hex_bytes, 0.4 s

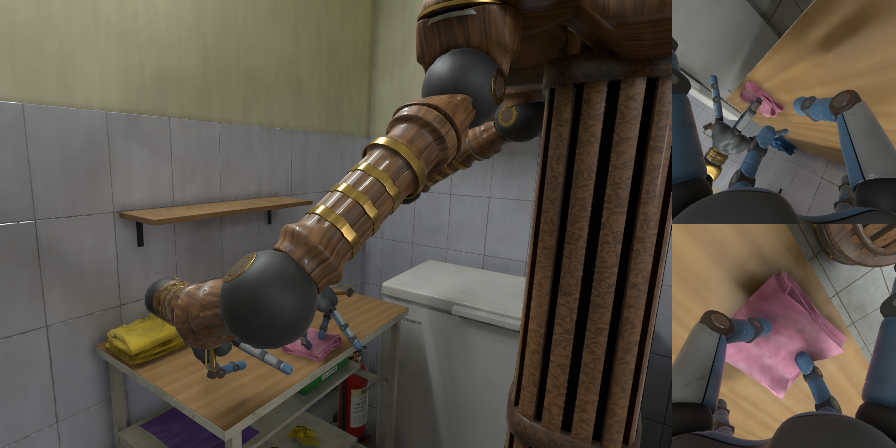R -49 561 1131, 0 100 0, -49 0 -87, 50, tips 0 -35 179, 146 0 158, 0 35 178, -146 0 157. L -207 483 895, 41 71 58, -41 71 -58, 40, tips 0 29 179, 145 0 159, 0 -30 179, -146 0 158. Base. Camera 592, 0 17 98, 100 -3 0

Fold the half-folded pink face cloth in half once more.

82080480A800800800BBF8008008008008008007FC809812800800800800800800800800800CB7800800800800800800800800800800800800800800800
